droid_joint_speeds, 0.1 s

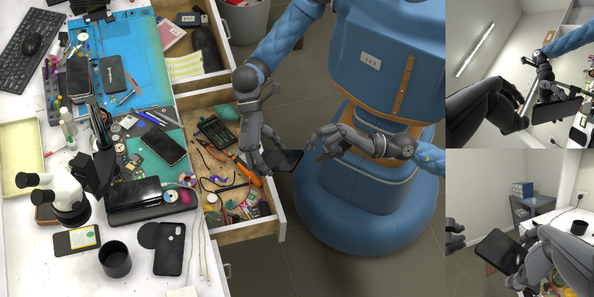R joints 46 19 -10 111 49 -91 47, 579 -132 213, -4 66 -75, 100 2 -4, 67, tips 16 5 124, 27 89 125, 6 88 125, -14 43 56. L joints 50 29 -50 121 14 -19 8, 544 -32 282, 76 -55 -34, 7 59 -80, 26, tips 17 -26 124, 25 -68 124, 6 -68 125, -13 -40 66. Torso joints 277. Camera 1419 277 1709, -45 -30 -84, -52 85 -3

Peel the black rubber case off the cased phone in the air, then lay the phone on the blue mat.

[-0.26, 0.43, 0.30, 0.39, 0.04, -0.25, 0.12, 0.45, 0.000, 0.000, 0.000, 0.000, 0.000, 0.000, 0.000, 0.000, 0.000, 0.000, 0.000, 0.000, -0.06, 0.13, 0.06, 0.18, 0.02, -0.05, 0.03, 0.73, 0.000, 0.000, 0.000, 0.000, 0.000, 0.000, 0.000, 0.000, 0.000, 0.000, 0.000, 0.000, 0.000]
